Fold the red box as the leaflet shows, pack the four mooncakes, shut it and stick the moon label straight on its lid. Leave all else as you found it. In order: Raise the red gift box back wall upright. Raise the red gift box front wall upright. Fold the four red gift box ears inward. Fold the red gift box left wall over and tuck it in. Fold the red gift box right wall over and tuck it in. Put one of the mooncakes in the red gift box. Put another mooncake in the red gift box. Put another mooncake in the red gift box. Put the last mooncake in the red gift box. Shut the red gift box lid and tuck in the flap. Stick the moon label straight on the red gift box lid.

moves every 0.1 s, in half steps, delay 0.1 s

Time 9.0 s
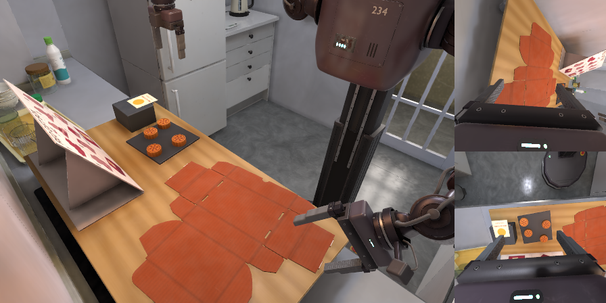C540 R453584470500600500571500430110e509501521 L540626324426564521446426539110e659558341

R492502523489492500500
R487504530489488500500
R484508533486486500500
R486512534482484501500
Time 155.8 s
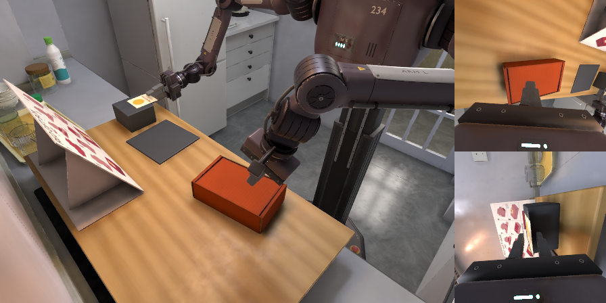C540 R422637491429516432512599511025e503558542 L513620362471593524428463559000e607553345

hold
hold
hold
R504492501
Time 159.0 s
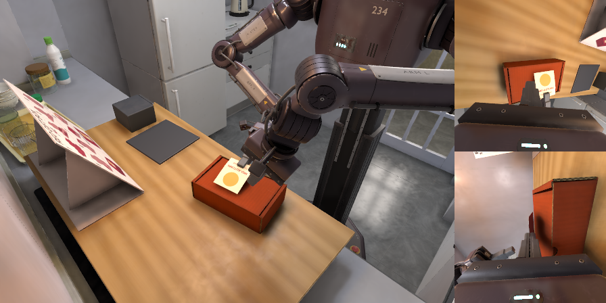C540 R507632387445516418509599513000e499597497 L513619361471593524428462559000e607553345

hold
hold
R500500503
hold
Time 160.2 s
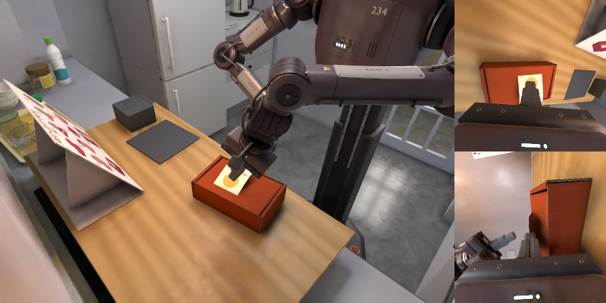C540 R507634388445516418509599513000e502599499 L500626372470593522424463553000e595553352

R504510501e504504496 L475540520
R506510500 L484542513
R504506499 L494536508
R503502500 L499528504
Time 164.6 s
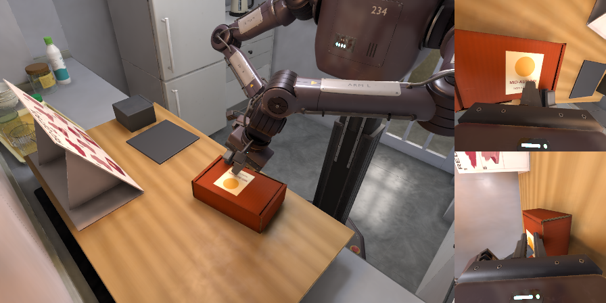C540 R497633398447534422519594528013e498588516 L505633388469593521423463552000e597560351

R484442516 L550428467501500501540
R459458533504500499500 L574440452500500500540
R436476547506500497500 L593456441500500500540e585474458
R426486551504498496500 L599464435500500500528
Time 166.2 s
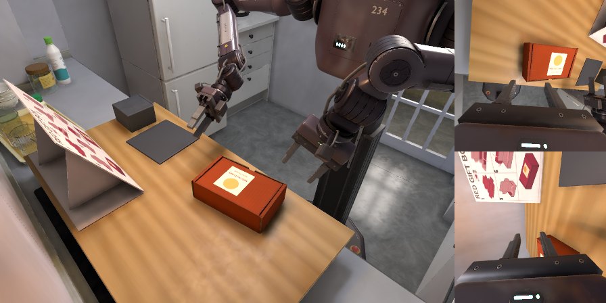C540 R473622414449541424523591534040e499561537 L539613364469593521423462552060e634547338

hold
hold
hold
hold
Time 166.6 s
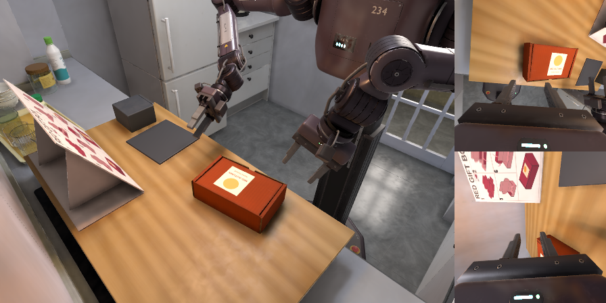C540 R473622414449541424523591534040e499561537 L539613364469593521423462552060e634547338

hold
hold
hold
hold
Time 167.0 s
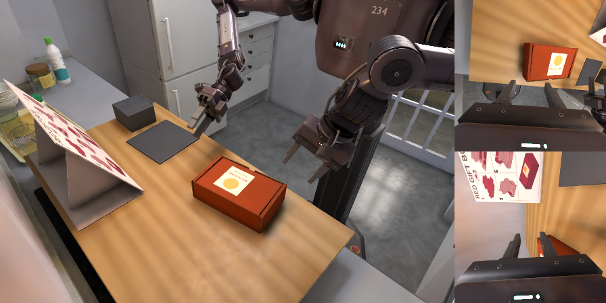C540 R473622414449541424523591534040e499561537 L539613364469593521423462552060e634547338

done
